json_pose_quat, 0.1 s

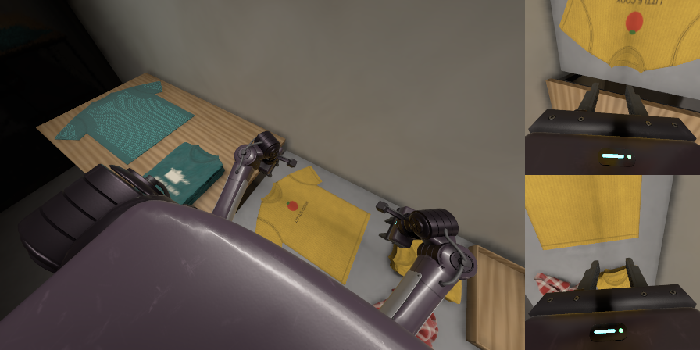R 493 -227 982, 26 0 -97, 97 -1 26, 45. L 492 234 982, 26 0 -97, -97 0 -26, 45. Base. Head 33 57. Camera 113 38 1593, 45 30 -84, 55 -84 0
{"right": {"position": [0.493, -0.227, 0.982], "rotation": [0.091, 0.703, 0.699, 0.094], "gripper": 0.045}, "left": {"position": [0.492, 0.234, 0.982], "rotation": [0.094, -0.700, 0.702, -0.092], "gripper": 0.045}, "base": [0.000, 0.000, 0.000], "head": [0.578, 0.994]}

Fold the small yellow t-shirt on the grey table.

{"right": {"position": [0.494, -0.226, 0.956]}, "left": {"position": [0.493, 0.234, 0.957]}}
